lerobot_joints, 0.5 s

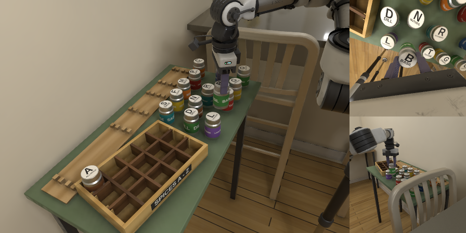R joints 85 106 -76 136 -69 88 19, 550 -72 151, 1 -1 -100, 57 -82 2, 43. Torso joints 586. Base. Camera 297 578 585, 44 -65 -62, -86 -51 -7
{"j1.pos": 84.5, "j2.pos": 106.4, "j3.pos": -75.8, "j4.pos": 136.3, "j5.pos": -69.5, "j6.pos": 88.0, "j7.pos": 18.9, "grip.pos": 39, "t1.pos": 585.9, "forward.pos": 0.0, "left.pos": 0.0, "turn_left.pos": 0.0}

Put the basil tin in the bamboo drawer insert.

{"j1.pos": 64.4, "j2.pos": 109.2, "j3.pos": -74.3, "j4.pos": 127.7, "j5.pos": -66.1, "j6.pos": 90.5, "j7.pos": 30.8, "grip.pos": 31, "t1.pos": 587.5, "forward.pos": 0.0, "left.pos": 0.0, "turn_left.pos": 0.0}
